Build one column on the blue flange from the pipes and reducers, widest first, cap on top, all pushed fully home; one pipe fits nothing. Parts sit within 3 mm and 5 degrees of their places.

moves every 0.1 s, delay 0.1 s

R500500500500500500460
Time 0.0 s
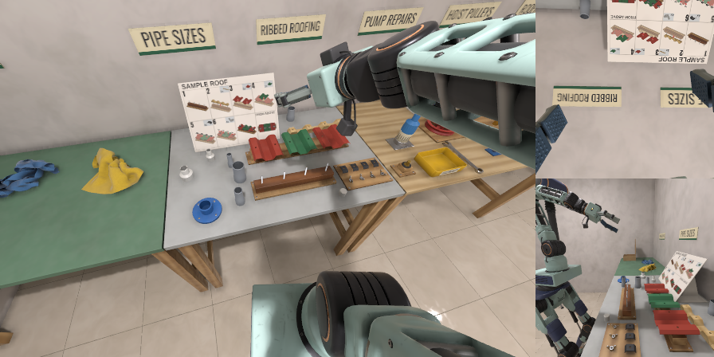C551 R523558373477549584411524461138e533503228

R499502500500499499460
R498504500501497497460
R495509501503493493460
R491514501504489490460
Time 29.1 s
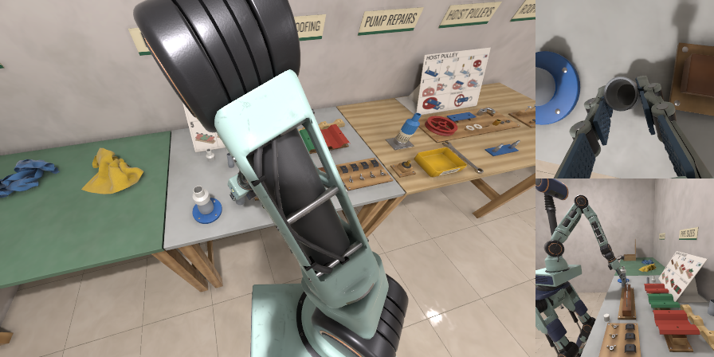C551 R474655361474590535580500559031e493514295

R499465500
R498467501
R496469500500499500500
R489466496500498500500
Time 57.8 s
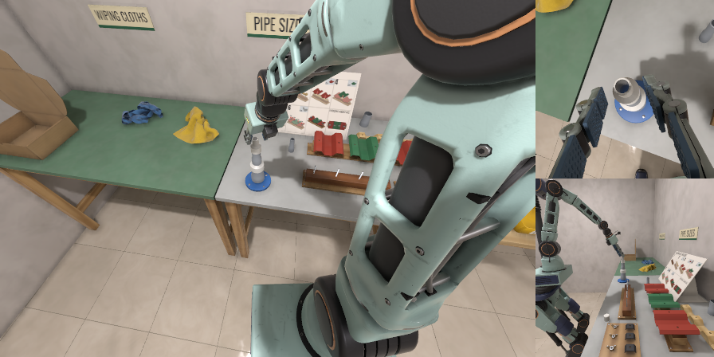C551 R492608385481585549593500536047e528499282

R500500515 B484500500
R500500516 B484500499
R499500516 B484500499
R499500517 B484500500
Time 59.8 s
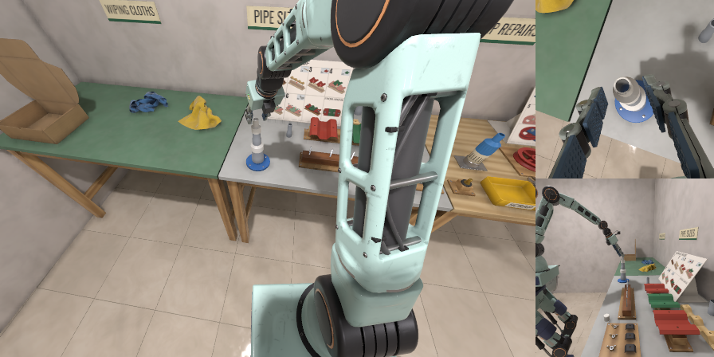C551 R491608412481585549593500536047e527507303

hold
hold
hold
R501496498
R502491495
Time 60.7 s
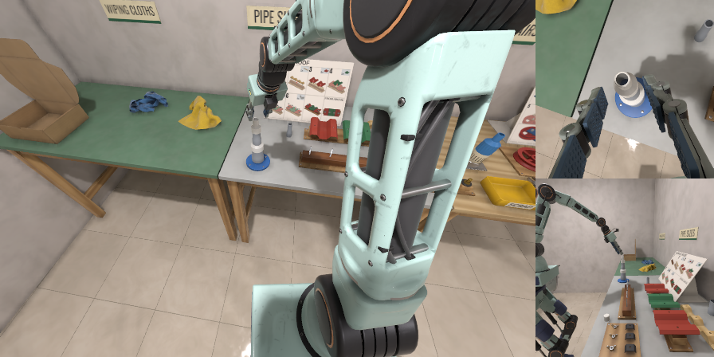C551 R493601409481585550594500535047e528504297

R521487515500504500500
R525497528500505500500
R529510539501507500500
R530519543501507501500
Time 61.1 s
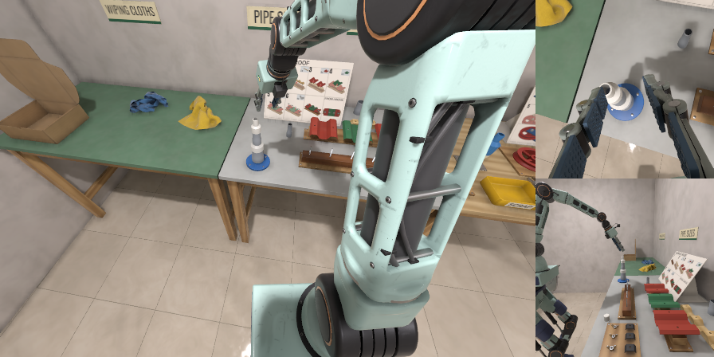C551 R501595414484585551595500530047e530504298

R528527542501506501500
R528533540502507500500
R525538537502506500500
R522541533502505500500
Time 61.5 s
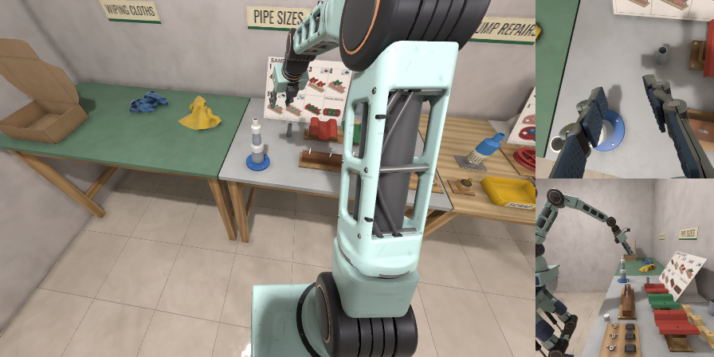C551 R514606432489584553598500520047e531513314

R521545530502505500500
R519547528502505500500
R516548526502504500500
R513547524501504500500
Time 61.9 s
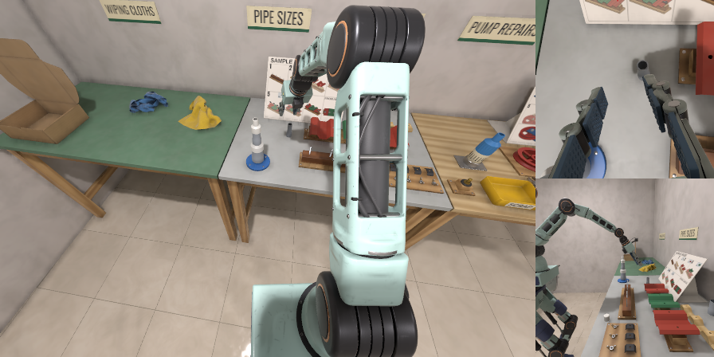C551 R524625445493584554599500513047e533527329

R510542520501503500500
R506533515
R503522509
R501513505501501500500
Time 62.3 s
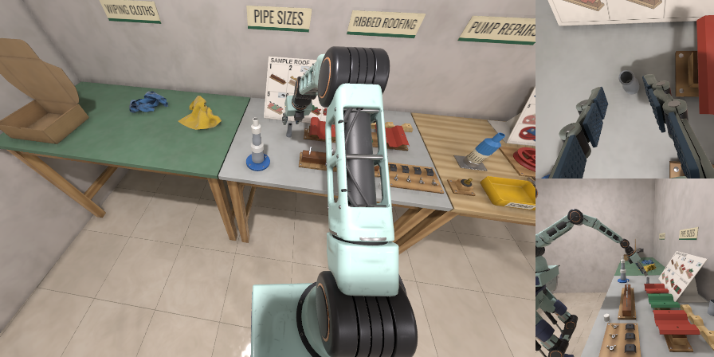C551 R528643454495583555600500509047e534540339

R500506502
hold
hold
hold
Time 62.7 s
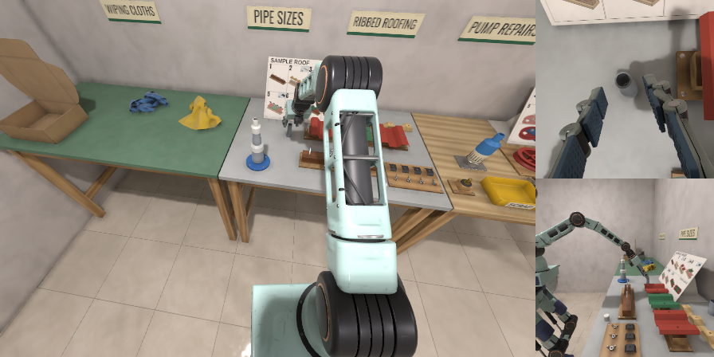C551 R529647455495583556600500508047e534543341

R499503502
R499507504
R499513506
R499517508500500499491
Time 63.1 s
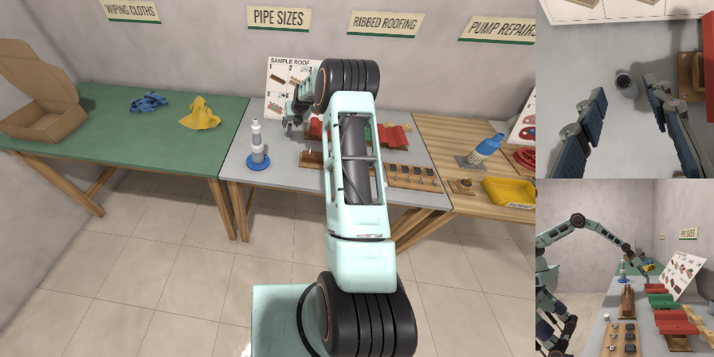C551 R528649456495583556600500508047e534545341

R499519510
R499516509
R501511506
R500506504
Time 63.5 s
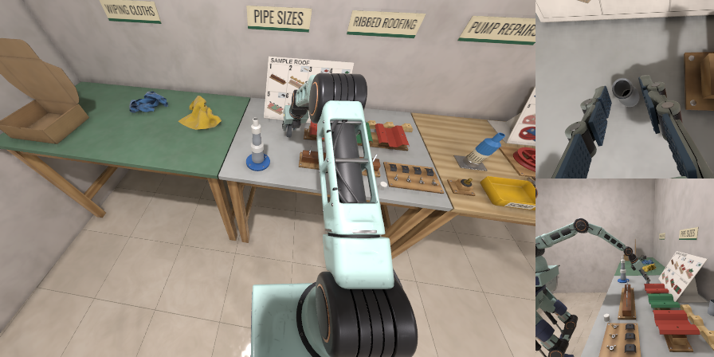C551 R528656460496583555600499508038e533552345

hold
R500500501
R500500500500500500462
R500500500
hold
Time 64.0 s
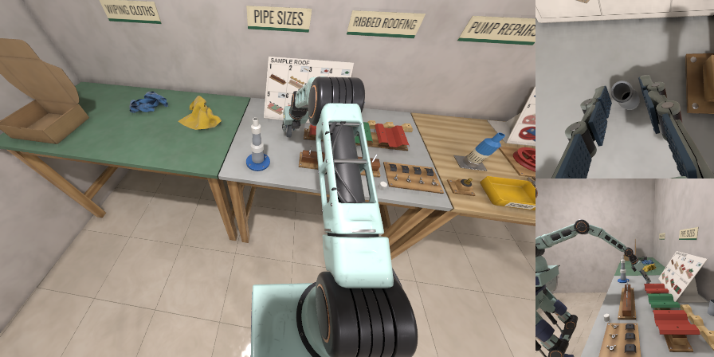C551 R528657461496583556600499508038e533554346

hold
hold
hold
hold
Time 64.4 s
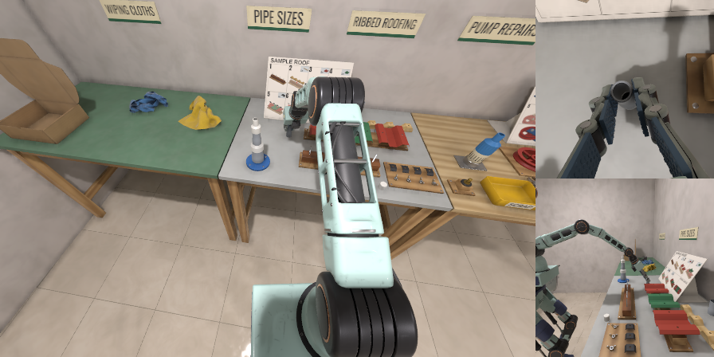C551 R528657461496583556600499508021e533554346

hold
R500494500
R500488500
R501477500
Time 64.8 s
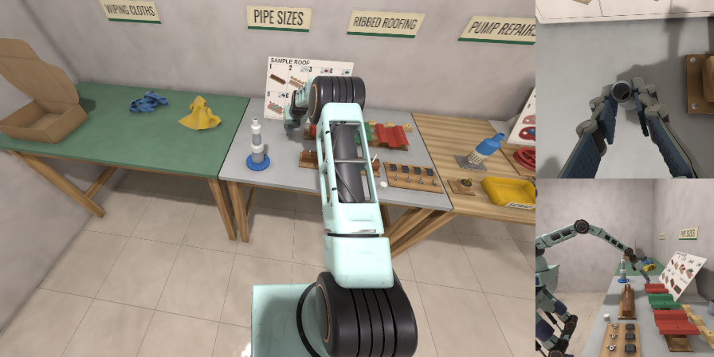C551 R528655461496583556600499508021e533554345

R500468499
R499459498
R497453496
R493450491500499500500
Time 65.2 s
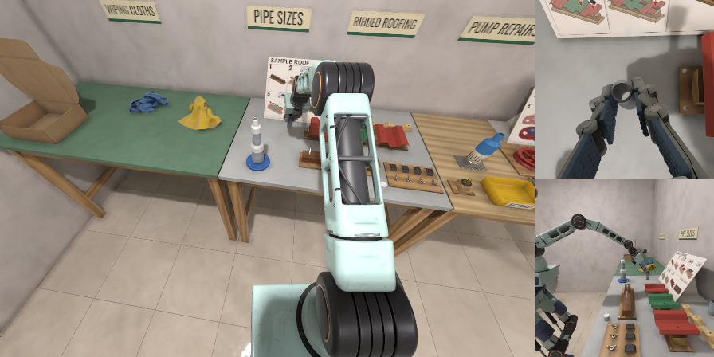C551 R528640460496583556600499508021e533546342

R488452485500498501500
R482454479500497501500
R477456473499496500500
R473458469499496500500
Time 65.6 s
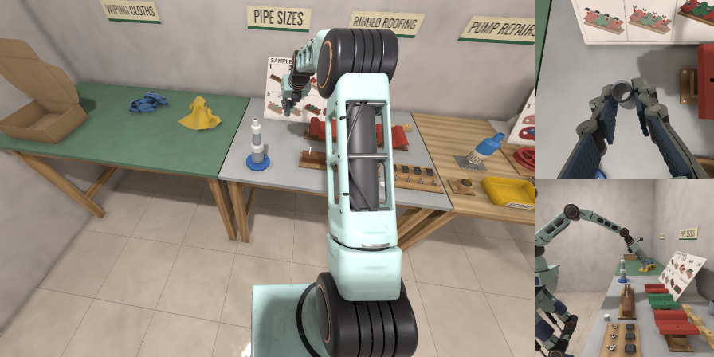C551 R522620453493582556599500512021e532532333

R470458467499496500500
R470462465499496500500
R468464463499495500500
R466468461499495500500
